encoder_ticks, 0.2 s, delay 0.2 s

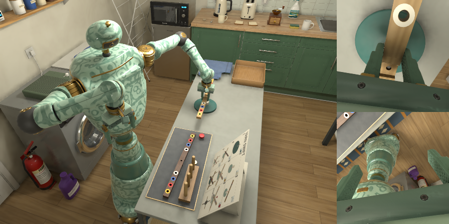R joints 119 48 -93 113 -109 123 -157, 371 -225 442, 0 0 -100, 0 -100 0, 110. L joints 77 96 -115 98 101 -59 -46, 235 562 97, 0 2 -100, -91 -42 0, 30. Torso joints 467. Base. Camera 994 -567 1127, -54 54 -65, 72 69 -3
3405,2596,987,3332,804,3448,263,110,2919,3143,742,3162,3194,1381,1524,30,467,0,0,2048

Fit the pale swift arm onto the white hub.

3405,2596,986,3332,804,3448,263,110,2914,3137,737,3158,3190,1392,1524,0,467,0,0,2048
